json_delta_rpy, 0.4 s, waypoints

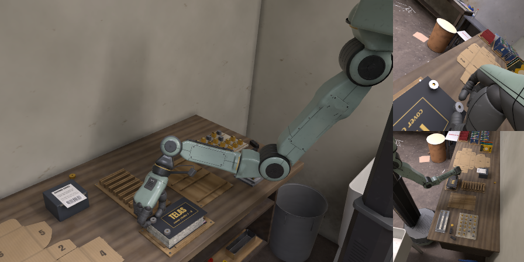R 382 510 53, 1 0 -100, -34 94 0, 15, tips 22 33 129, 23 80 131, 8 52 90, -13 49 80. Base. Camera -426 928 899, 71 -52 -48, -57 -82 3

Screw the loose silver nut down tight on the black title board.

{"arm": {"position": {"x": -1.4, "y": 1.3, "z": 0.8}, "rotation": {"roll": -0.1, "pitch": 0.0, "yaw": 34.2}, "thumb": {"thumb_x": 0.1, "thumb_y": 0.1, "thumb_z": 0.0}, "index": {"index_x": 0.0, "index_y": -0.6, "index_z": 0.0}, "middle": {"middle_x": -0.1, "middle_y": 0.1, "middle_z": 0.2}, "ring": {"ring_x": -0.1, "ring_y": -0.1, "ring_z": -0.7}}}
